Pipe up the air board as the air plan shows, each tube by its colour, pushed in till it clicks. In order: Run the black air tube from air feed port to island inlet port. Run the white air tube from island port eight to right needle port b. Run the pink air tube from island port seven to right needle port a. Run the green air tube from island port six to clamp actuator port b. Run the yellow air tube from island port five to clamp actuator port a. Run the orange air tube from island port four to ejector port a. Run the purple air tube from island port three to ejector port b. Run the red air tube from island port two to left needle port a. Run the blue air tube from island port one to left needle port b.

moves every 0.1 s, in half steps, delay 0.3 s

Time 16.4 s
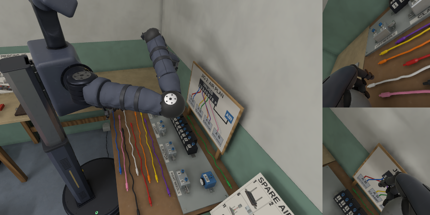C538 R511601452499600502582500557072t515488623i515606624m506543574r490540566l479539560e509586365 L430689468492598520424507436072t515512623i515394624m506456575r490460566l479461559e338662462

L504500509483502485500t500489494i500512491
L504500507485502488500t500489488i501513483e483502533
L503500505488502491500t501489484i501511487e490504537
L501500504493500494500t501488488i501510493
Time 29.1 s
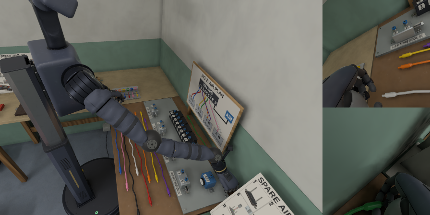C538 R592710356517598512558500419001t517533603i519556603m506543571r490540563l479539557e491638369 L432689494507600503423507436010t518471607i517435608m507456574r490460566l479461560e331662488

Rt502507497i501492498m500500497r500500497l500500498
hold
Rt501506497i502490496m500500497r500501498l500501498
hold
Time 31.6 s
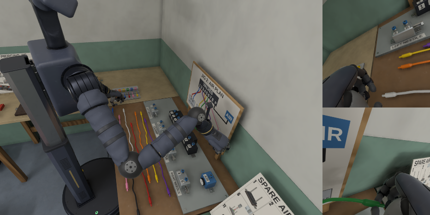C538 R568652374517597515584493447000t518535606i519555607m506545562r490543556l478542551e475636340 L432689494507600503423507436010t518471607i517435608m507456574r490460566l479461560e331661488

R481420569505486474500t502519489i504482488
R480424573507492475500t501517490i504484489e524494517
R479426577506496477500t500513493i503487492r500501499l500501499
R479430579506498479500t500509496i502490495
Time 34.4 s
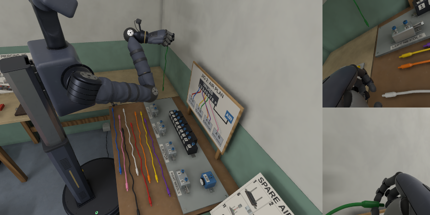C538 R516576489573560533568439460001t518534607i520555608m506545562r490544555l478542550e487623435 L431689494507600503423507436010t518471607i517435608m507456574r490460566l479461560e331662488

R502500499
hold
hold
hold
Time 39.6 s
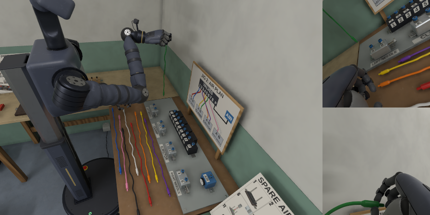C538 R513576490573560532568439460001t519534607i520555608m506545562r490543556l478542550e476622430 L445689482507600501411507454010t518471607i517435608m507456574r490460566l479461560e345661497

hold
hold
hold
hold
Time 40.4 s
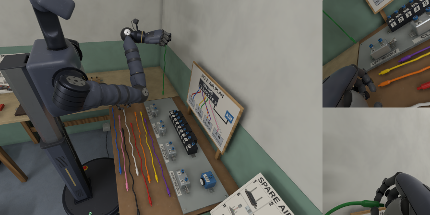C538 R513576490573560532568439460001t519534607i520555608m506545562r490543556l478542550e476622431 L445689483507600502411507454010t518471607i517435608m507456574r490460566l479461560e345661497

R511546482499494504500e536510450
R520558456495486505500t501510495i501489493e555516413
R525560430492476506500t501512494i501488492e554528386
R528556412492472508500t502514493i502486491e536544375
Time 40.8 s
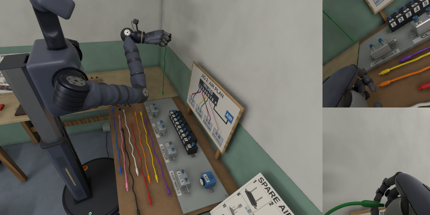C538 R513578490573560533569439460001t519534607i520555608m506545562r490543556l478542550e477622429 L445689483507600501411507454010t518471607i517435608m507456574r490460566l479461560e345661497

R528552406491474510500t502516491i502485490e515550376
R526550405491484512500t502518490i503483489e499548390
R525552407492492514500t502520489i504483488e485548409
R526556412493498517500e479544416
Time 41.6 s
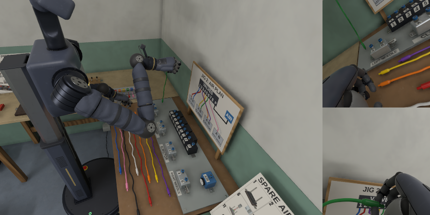C538 R523601459555572541583446484001t519534606i519555607m506545562r490543556l478542550e485639385 L445689482507600502411507454010t518471607i517435608m507456574r490460566l479461560e345661497

R523572423494500523500e464516418
R522576425494500523500e461512421
R522578427493500525500e462508427
R521582431493500525500e463502436
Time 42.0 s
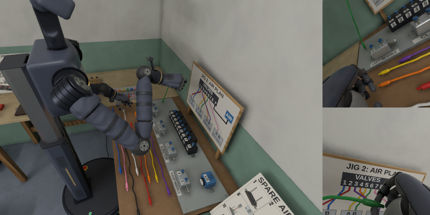C538 R528617439542583537591461486000t519534607i519555607m506545562r490543556l478542550e479644366 L445689482507600502411507454010t518471607i517435608m507456574r490460566l479461560e345661497

R520584435493502527500e466500443
R518588441493502527500
R515590444492500523500
R514594448495500517500
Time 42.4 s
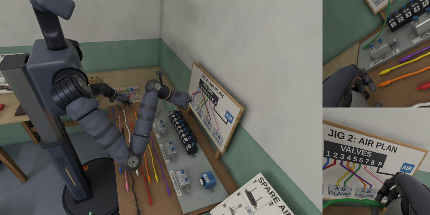C538 R533635423526591533597477488000t519534607i519555607m506545562r490543556l478542550e471646350 L445689482507600502411507454010t518471607i517435608m507456574r490460566l479461560e345662497

R514596450497500510500
R513598452499500504500
R513598452
R513598452
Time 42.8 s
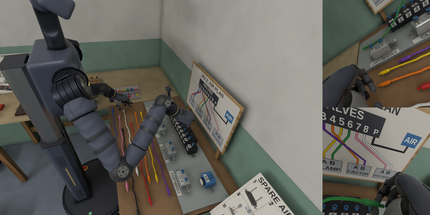C538 R536655410510595528599493488000t519534607i519555607m506545562r490543556l478542550e463646340 L445689482507600502411507454010t518471607i517435608m507456574r490460566l479461560e345661497

R513596454
R512596456e473504486
R510594461
R508584471t501519488
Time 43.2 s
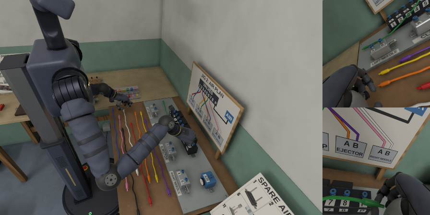C538 R539676400508596528599495488000t519534607i519555607m506545562r490543556l478542550e453648334 L445689482507600502411507454010t518471607i517435608m507456574r490460566l479461560e345661497

R505572481
R503556488
R502540494
R501522498t501517490i504484490
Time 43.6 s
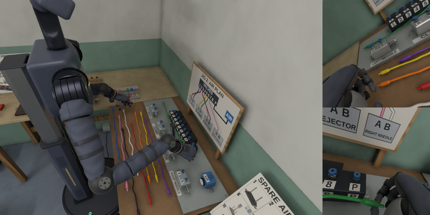C538 R541696392508596528599495488000t519534607i519555607m506545562r490543556l478542550e448649332 L445689482507600502411507454010t518471607i517435608m507456574r490460566l479461560e345662497

Rt500513493i502488493r499501499
Rt499508496i501492496m500501499l501501500
hold
hold
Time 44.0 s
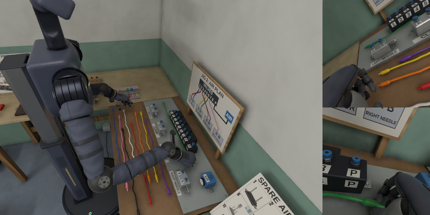C538 R542705390508596528599495488000t519534606i519555607m506545562r490543556l478542550e447651334 L445689482507600502411507454010t518471607i517435608m507456574r490460566l479461560e345662497

Rt500504498i501496498m500499501
Rt501500500i500499500l500499500
Rt500498500i500501500
Rt500497500i500502499
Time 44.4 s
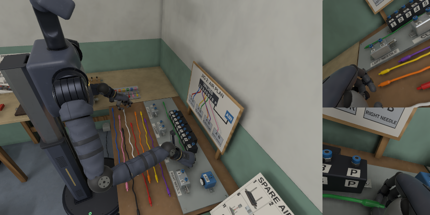C538 R542706390508596528599495488002t518534607i519555607m506546561r489544555l478542550e446651335 L445689482507600502411507454010t518471607i517435608m507456574r490460566l479461560e345662497

Rt500496500i500503499
Rt499493499i499510499m500499503r500499502l501499502
Rt499495499i499509500m500499507r500498505l501498505
Rt499499499m500499508r500498507l501499504
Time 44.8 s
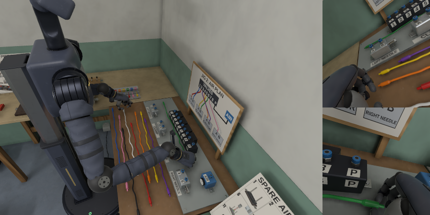C538 R542706390508596528599495488005t518531607i518557608m506545562r489544555l478542550e446651335 L445689482507600502411507454010t518471607i517435608m507456574r490460566l479461560e345662497

Rt500501500m500500506r500499504l501499506
Rm500500505r500501503
R500486500r500500502l500499504
R500468500r500500502l500500502
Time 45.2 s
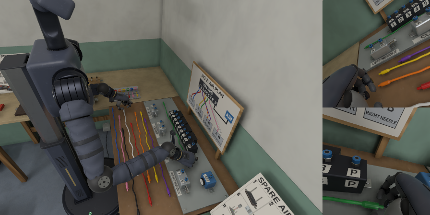C538 R542706390508596528599495488015t517526606i518567607m506543569r490542560l478540554e446651335 L445689482507600502411507454010t518471607i517435608m507456574r490460566l479461560e345662497

R496446499498498499500
R490430497496494501500r500499501
R485430496490488499500
R479444494484480498500r500499501
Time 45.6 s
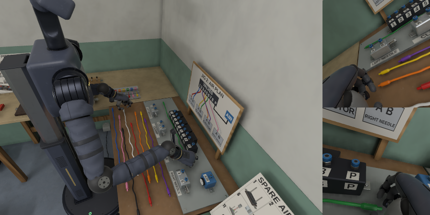C538 R542702390508596528599495488014t518527606i518567607m506543574r490542564l478539559e447651334 L445689482507600502411507454010t518471607i517435608m507456574r490460566l479461560e345662497

R475456493482474497500e512452458
R471458492480472499500
R469462494480474499500r500500501
R467466493482476499500
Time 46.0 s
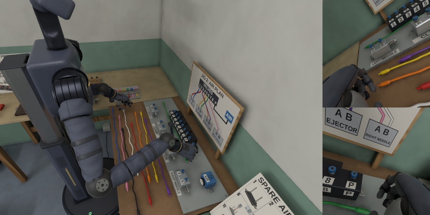C538 R539689389507597522600493497014t518527606i518567607m506543574r490541565l478539560e448644327 L445689482507600502411507454010t518471607i517435608m507456574r490460566l479461560e345662497

R469466494484478498500
R469466492486482498500
R477476494492488500500
hold
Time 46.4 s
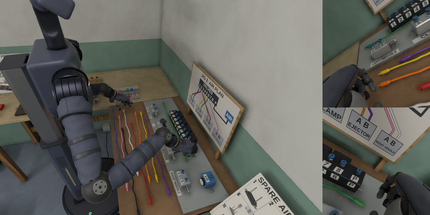C538 R532681387506599508598493518014t518527606i518567607m506543574r490540566l478539560e450634318 L445689482507600502411507454010t518471607i517435608m507456574r490460566l479461560e345661497

hold
hold
hold
B500500498
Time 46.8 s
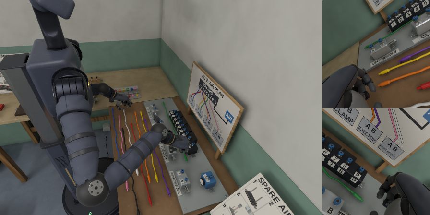C538 R527675385507600502596493527014t518527606i518567607m506543574r490540566l478539560e450628314 L445689482507600502411507454010t518471607i517435608m507456574r490460566l479461560e345661497

B500500487
B500500469
R499500498 B500500453
R499500496 B500500445
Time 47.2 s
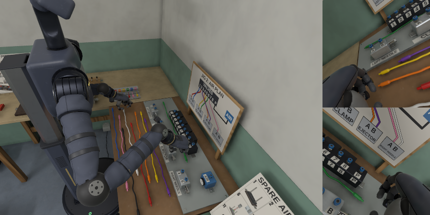C538 R527676385506600502596493527014t518527606i518567607m506543574r490540566l478539560e450628314 L445689482507600502411507454010t518471607i517435608m507456574r490460566l479461560e345661497

L501500498 B500500446
B500500457
B500500475
L499500502
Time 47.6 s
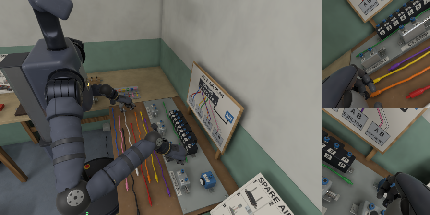C538 R523676371506600502598493517014t518527606i518567607m506543574r490540566l478539560e436627306 L451689476507600501407507463010t518471607i517435608m507456574r490460566l479461560e355661501

R501500504498500499500
L499500502
hold
hold
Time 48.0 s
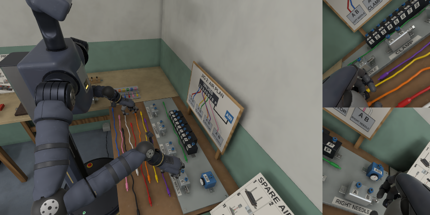C538 R516676355507600501600493506014t518527606i518567607m506543574r490540566l478539560e425627302 L456689468507600500404507474010t518471607i517435608m507456574r490460566l479461560e362661504

hold
R483510487498500499500t500502499i500499500 L494504490
R464520472494498498500t500507498i501494498m500500498r500500498l501500498 L489508480
R447528457488494499500t500502500i500498500m500500501r501500500l501500500 L481510472502500501500
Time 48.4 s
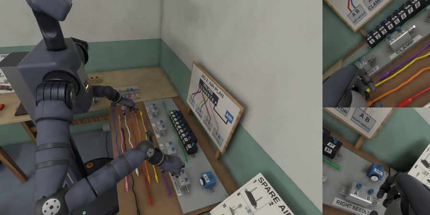C538 R516676356507600500600493507014t518527606i518567607m506543574r490540566l478539560e426628302 L456689468507600500404507473010t518471607i517435608m507456574r490460566l479461560e361661504

R439534448484490498500t501507498i501494498m500500498r500500498l500500499 L476512465
R432540444480488497500t500499500i500499500m500500501r500500501l500500501 L477514463504500501500
R430542444478488496500t499497501i499502501 L477514461
R428540443476488496500t499496502 L477514461504498501500
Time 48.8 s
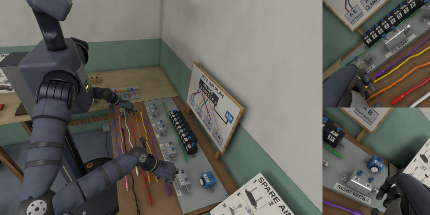C538 R508680349508600495599492510008t518531605i518564606m506543573r490540565l479539559e420623299 L453691464507600501404507473010t518471607i517435608m507456574r490460566l479461560e359661501

R428540443476488498500 L477516461
R434540447480490499500 L476516465502500501500
R441536451482492497500 L480512468502500501500
R449530459486494498500 L485510473502500501500
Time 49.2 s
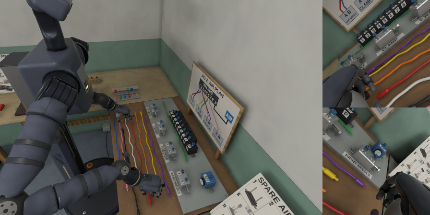C538 R493689336513597480597491521010t517529606i518565607m506543574r490540566l479539560e405615295 L448694456506600504404507473010t518471607i517435608m507456574r490460566l479461560e356661494

R459524468 L487508478
R478512482 L493504488
R493504494498500499500
L500502500
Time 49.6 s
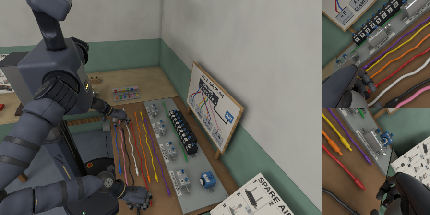C538 R481696326516594470596493527010t517529607i518565607m506543574r490540566l479539560e390615298 L444697449506600505404507473010t518471607i517435608m507456574r490460566l479461560e353660489

hold
R500502500
R500520500499500502500
R500538500501500504500
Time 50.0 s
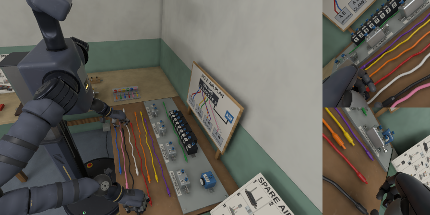C538 R480697324516594469596493527010t517529607i518565607m506543574r490540566l479539560e387614299 L443697448506600505404507473010t518471607i517435608m507456574r490460566l479461560e353660488

R499544502e513524506
R500540500
R500530500
R499520502
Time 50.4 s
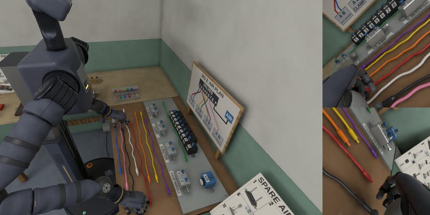C538 R480702324514594469596495527010t517529607i518565607m506543574r490540566l479539560e388617299 L443697448506600505404507473010t518471607i517435608m507456574r490460566l479461560e353660488

R499512502
hold
hold
Rt501504500i501496500
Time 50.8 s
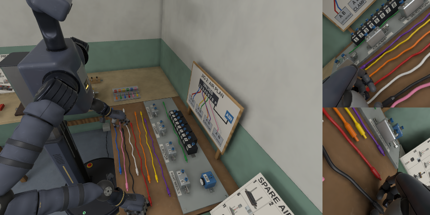C538 R480708324514594469596495527010t517529607i518565607m506543574r490540566l479539560e389622301 L443697448506600505404507473010t518471607i517435608m507456574r490460566l479461560e353660488

Rt501505500
Ri500496500
R500500500i500496500
Ri500496500
Rt500501500i501495500
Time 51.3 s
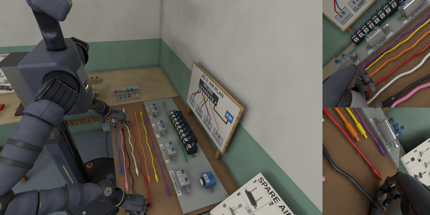C538 R480708324514594469596495527006t517532606i518562607m506543574r490540566l479539560e389622301 L443697448506600505404507473010t518471607i517435608m507456574r490460566l479461560e353660488

Rt500502500i500500501
Rt500500499i500499499
Rt500502498i500497498m500500498r500500498l500500498
Rt501504497i501494496m500500497r500500497l501500497
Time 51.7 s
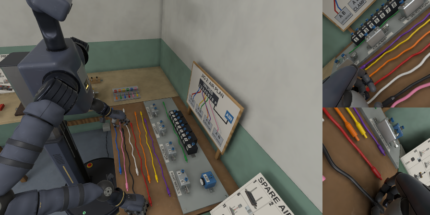C538 R480708324514594469596495527002t518534606i518558608m506543574r490540566l479539560e389622301 L443697448506600505404507473010t518471607i517435608m507456574r490460566l479461560e353660488

Rt501503498i501496498m500500497r500500497
Rt500502500i500497500m500500497r500500497l501501497
Ri500498500m500500497r500500497
Rm500500497r500500497l500500498
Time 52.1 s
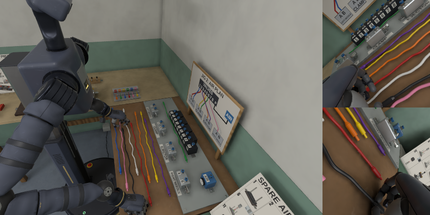C538 R480709324514594469596495527001t518535605i519557607m506543572r490540564l479539558e389622301 L443697448506600505404507473010t518471607i517435608m507456574r490460566l479461560e353660488

Rr500501498l500501498
Rl500501499
hold
R503496488 L503500490e509502496
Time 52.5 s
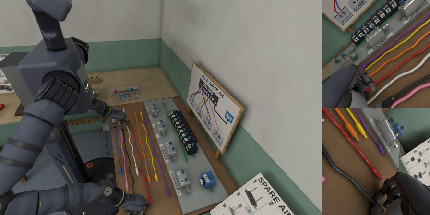C538 R480708324514594469596494527001t518534606i518557608m506543569r490540561l479540555e389622301 L443697448506600505404507473010t518471607i517435608m507456574r490460566l479461560e353660488

R508488469 L508500471
R511488459 L510500461
R510496463 L510502463
R507500475 L507500475
R503498488t501503499i501497498 L503500490
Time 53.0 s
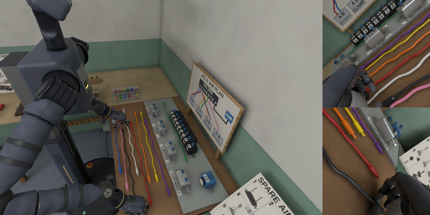C538 R480707321514594469596494527001t517534606i518557608m506543567r490541559l479541554e389620300 L444697445506600505404507473010t518471607i517435608m507456574r490460566l479461560e354661486

hold
hold
hold
L502516492500498494500
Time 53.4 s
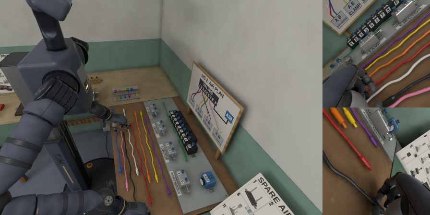C538 R482707316514594469596495527001t518534606i518557608m506543567r490541559l479541554e391617298 L446697439506600505404507473010t518471607i517435608m507456574r490460566l479461560e356662481

L503532488497498489500
L503538490496498491500
L501534496
L501528498
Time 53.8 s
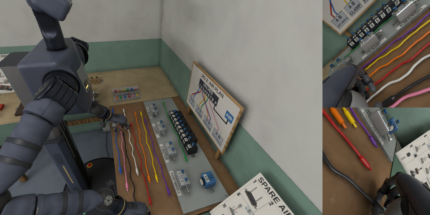C538 R482707316514594469596495527001t518534606i519557608m506543567r490541559l479541554e391617298 L446699439507600505404509472010t518471607i517435608m507456574r490460566l479461560e356662481

L500520500
L500510500
hold
hold
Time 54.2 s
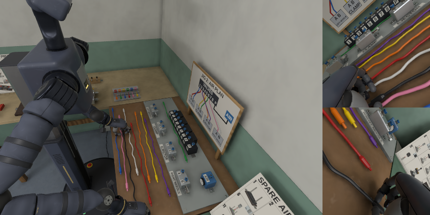C538 R482707316514594469596495527001t518534606i519557608m506543567r490541559l479541554e391617298 L446706438511599504405512471010t518471607i517435608m507456574r490460566l479461560e356662482

L500500500t500496500i501505500
Lt500495500
Li501505500
Li500505500
Lt500499500i500505500
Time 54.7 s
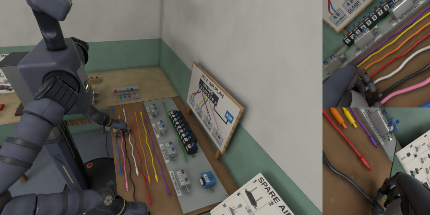C538 R482707316514594469596495527001t518534606i519557608m506543567r490541559l479541554e391617298 L446707438512599503405512471009t518470607i518436608m507456574r490460566l479461560e356662482

Lt500498500i500505500
Lt500497500
Lt500500499i500502499
Lt500497498i501505497m500500499r500500499l500500499
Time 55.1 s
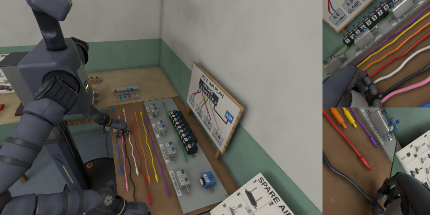C538 R482707316514594469596495527001t518534606i519557608m506543567r490541559l479541554e391617298 L446707438512599503405512471002t518466607i518443608m507456574r490460566l479461560e356662482

Lt501494496i502508495m500500497r500500497l500500497
Ll501500497
Lm500500497r500500497
Lt501493497m500500497r500500497l501499498
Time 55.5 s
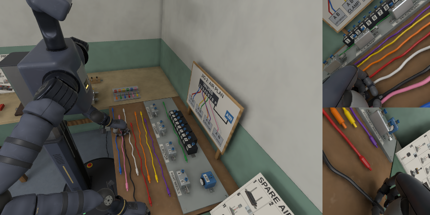C538 R482707316514594469596495527001t518534606i519557608m506543567r490541559l479541554e391617298 L446707437511599503405512471001t517466607i518444609m507456574r490460566l479461559e356662482

Lm500500497l500500498
Lm500500497r500500497l500500498
R500496500 L500496500m500500497l500500498
R501478502 L501478502m500500497r500499497l500499498
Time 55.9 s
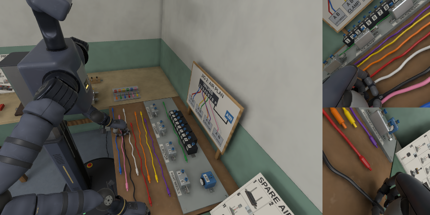C538 R482707316514594469596495527001t518534606i519557608m506543567r490541559l479541554e391617298 L446707438511599503405512471001t518466607i519444609m507456570r490460562l479460556e356662482

R506458510i500497499 L506458508m500500497l500499498e501502502
R515452535r500500501l500499501 L516452533t500494497i500507497m500500497r500499498l500499498e507504519
R524458565 L526458563501500498500m500499498r500499498e518506548
R529468584499500498500m500500501 L533472584l500499499e522504570
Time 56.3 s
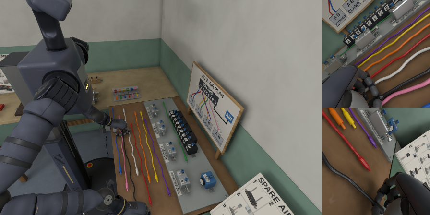C538 R482705316514594469596494527001t518534606i519557608m506543567r490541559l479541554e391615298 L447706438511599504405512471001t518466607i519444609m507456566r490460559l479460553e356662482

R527476592500500494500 L536484595501500496500i501506496r499499499e519498576
R524482596502500492500 L537492599502500494500r499498499e515492576
R522486595505500491500 L536494597502502494500e514488578
R522488593503500490500 L536496597501502496500e514484578
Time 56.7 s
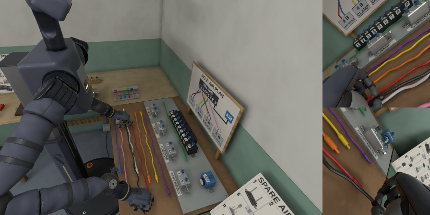C538 R486696328515594469596494527001t518534606i518557608m506543567r490541560l478540555e396615297 L451697449513599504405513472002t518466607i518444609m507455563r490459556l478459551e359663491

R522490593503500490500 L538498597501500496500e515478576
R522490595503500490500 L538498597502500494500e515472576
R524492596502500492500 L537500599502500494500
R526494596502500492500 L537502599503500495500
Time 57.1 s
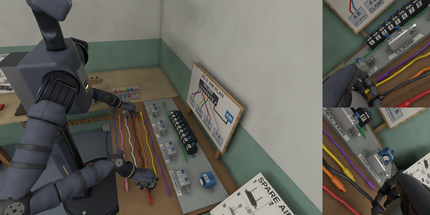C538 R491693348521593470595487527001t518535606i518557608m506543568r490541560l479540555e400631303 L459696470516599504405516473002t518466607i518444609m507455563r490457556l478458551e362660508

R528498595504498493500 L536504597
R531504591 L535506592501500496500
R533510586501500498500 L535508586
R529520568 L530518566
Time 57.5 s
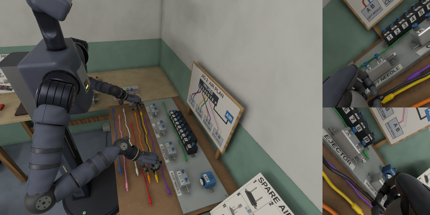C538 R497691369527592471595481526001t518535606i518557608m506543568r490541560l479540555e405648318 L467696492520598506406520473002t518466607i518444609m507455563r490457556l478458551e365654524

R523530546e524522542 L523530546
R515534521 L515534523
R509532505 L509532506
R502522501 L502520499
